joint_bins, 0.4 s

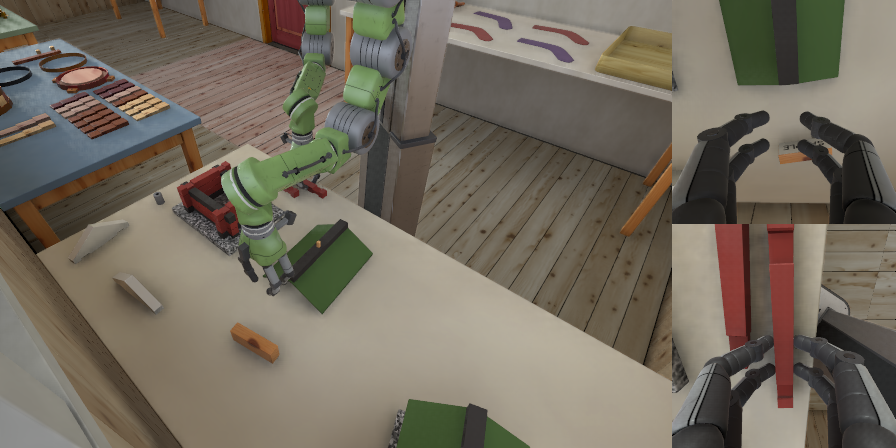R joints -64 -40 31 97 146 107 -2, 172 -14 24, 0 0 -100, -86 -52 0, 20, tips 19 -18 147, 18 18 147, -18 18 147, -18 -18 147. L joints 35 -22 46 79 133 129 38, 364 398 111, 0 0 -100, -49 87 0, 33, tips 19 25 146, 18 -24 147, -18 -25 147, -18 25 146. Torso joints 840. Base. Camera 390 912 756, -23 -68 -70, -95 33 0

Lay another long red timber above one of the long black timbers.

128 129 127 126 129 125 129 4 127 134 125 128 119 124 128 119 124 128 137 124 128 128 128 128 128 128 128 67 128 128 128 128 128 128 128 128 128 128 128 128 128 128 128 128
